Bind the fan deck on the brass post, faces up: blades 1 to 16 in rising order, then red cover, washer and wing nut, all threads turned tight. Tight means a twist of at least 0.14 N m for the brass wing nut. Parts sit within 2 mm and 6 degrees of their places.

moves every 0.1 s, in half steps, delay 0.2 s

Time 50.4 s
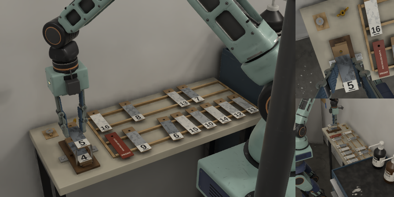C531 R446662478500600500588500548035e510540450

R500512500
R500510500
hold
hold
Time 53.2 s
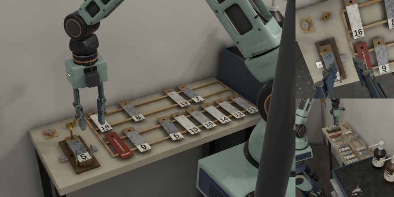C531 R466659486499600500588501547044e521532451

R596510538500508497500
R598508540500508497500
R595508540500506500500
R597512541500506500500
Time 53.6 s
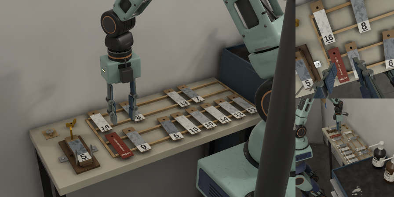C531 R484661493500600500591500542044e531528454

R594518539501506498500
R586528535500506497500
R576538531498506499500
R554538523
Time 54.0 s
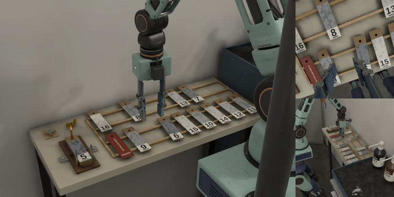C531 R504665502500600500592500538044e538527458

R532530515
R515518505
R504506501
hold
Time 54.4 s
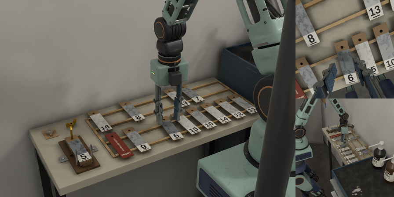C531 R513672506500600500593500537044e540529464

hold
hold
hold
R504510495
R505520491
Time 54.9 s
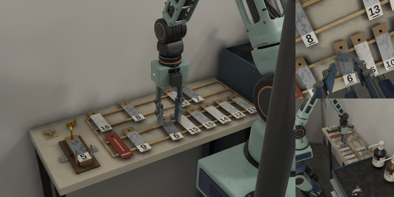C531 R512672506500600500593500537044e539529463

R504526493
R501524496
hold
R501504498
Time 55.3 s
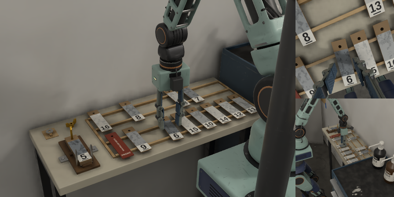C531 R513676504500600500593500537044e538531466

hold
R500500500
R499500502500500500482
hold
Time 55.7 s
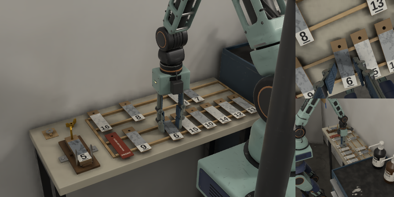C531 R513677504500600500593500537044e538531466

R500500500
hold
hold
hold
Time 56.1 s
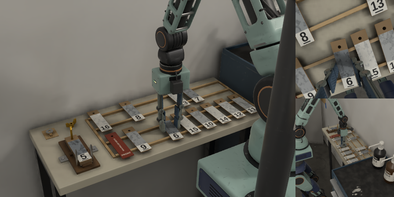C531 R513677504500600500593500537035e538531466

R500496500
R497480497
R488460495
R463448484
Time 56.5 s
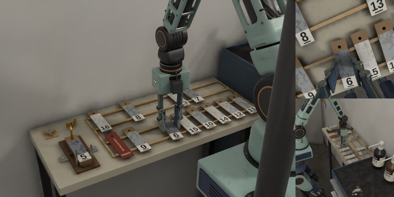C531 R513675504500600500593500537035e538530465

R437448475500498500500
R417460465501496498500
R405474460500494500500
R399482458500494500500
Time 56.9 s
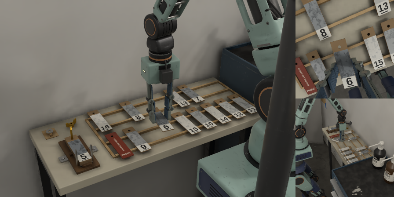C531 R501664499500600501592500538035e537526456

R399484458500492500500
R399484458499492502500
R398484456499492502500
R399486458500492500500
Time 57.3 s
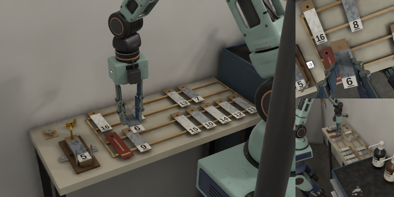C531 R476660488501600500590500544035e528529452

R400488456502494501500
R405494454500496503500
R413502457
R437508469
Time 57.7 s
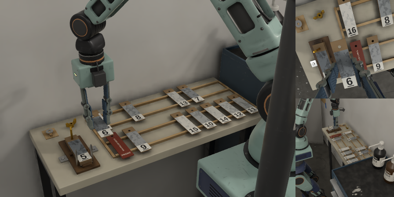C531 R457658480501600500588499547035e518533448

R460512482
R482508493
hold
hold
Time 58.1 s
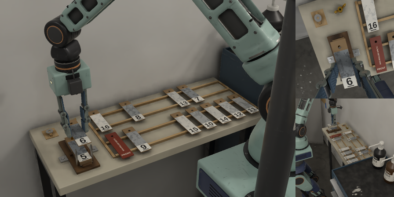C531 R447660475500600500588500548035e512538447

hold
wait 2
R502502501
R502506501500498500500
R500510500
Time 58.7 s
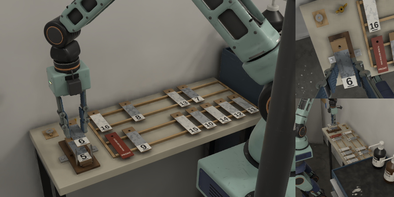C531 R447660475500600500588500548035e512538447

R500512500
R500512500
R500512500
R499512502
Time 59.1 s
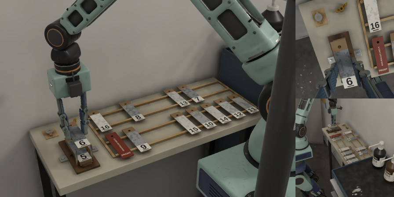C531 R447662475500600500588500548035e511539448

R500512500
R500508500
R500504500
hold
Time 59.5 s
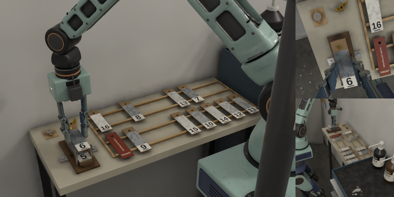C531 R447665475500600500588500548035e510540448

hold
R500508500
R500520500
R500528500
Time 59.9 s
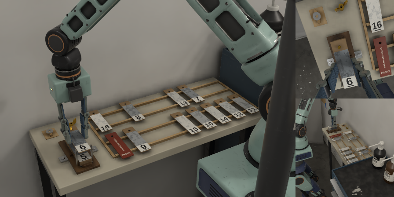C531 R447666475500600500588500548035e510540449

R500530500
R500526500
R500520500
R500510500
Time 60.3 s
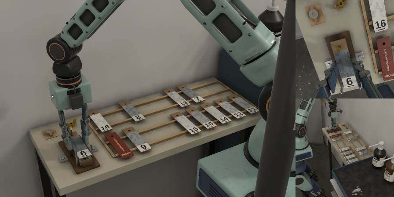C531 R447672475500600500588500548035e507543450

hold
hold
R500502500500500500510
R500502500500500500509
hold
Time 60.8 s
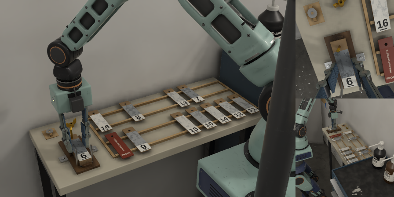C531 R447673475500600500588500548035e507543450

hold
R500490500
R500472500
R506448505
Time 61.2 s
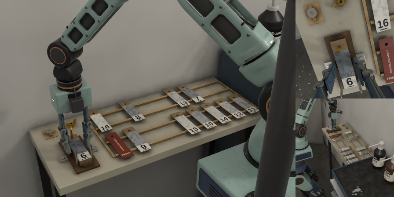C531 R447673475500600500588500548044e507543450

R518430516
R536436534
R557466557
R569490570
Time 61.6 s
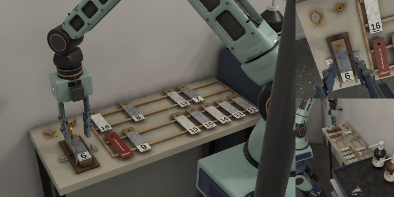C531 R450661478499600500587501549044e515536449

R573502574
R576504574
R575506573
R573506574
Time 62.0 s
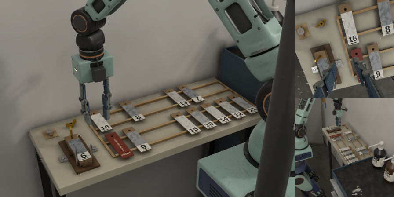C531 R465659493499600500587501548044e523533455

R575506575
R575504573
R573504571
R575506575
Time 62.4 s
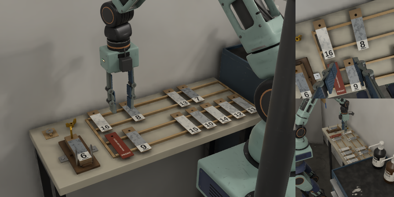C531 R481660509499600500588501548044e530533463

R573506574
R573506571
R573504571
R575504575
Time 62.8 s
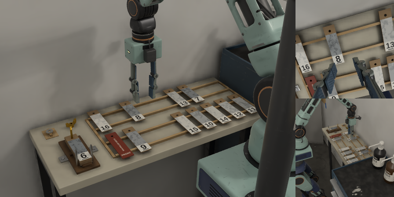C531 R497661525499600500587501548044e537535470

R575506575
R575508573
R575510573
R570518572
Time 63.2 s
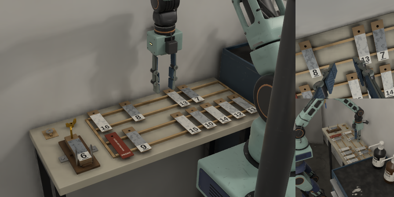C531 R513662541500600500587500549044e543539479

R564532563
R550538549
R534534534
R517522517
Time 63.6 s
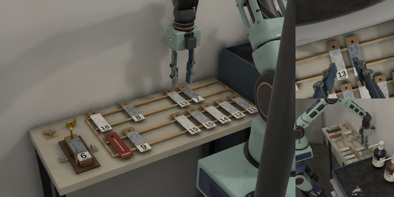C531 R528667556500600500587501548044e549547489

R506510505501500498500
R502502501
hold
hold
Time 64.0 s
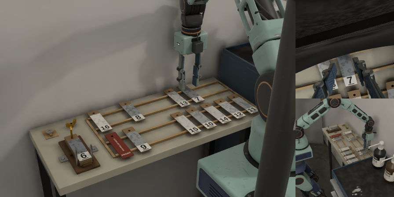C531 R532671559500600500587500548044e549549491

R500512500
R500522500
R500526500
R500522500
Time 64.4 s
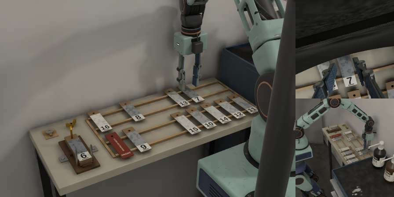C531 R532673559500600500587500548044e549550492

R500512500
R500504500
hold
hold
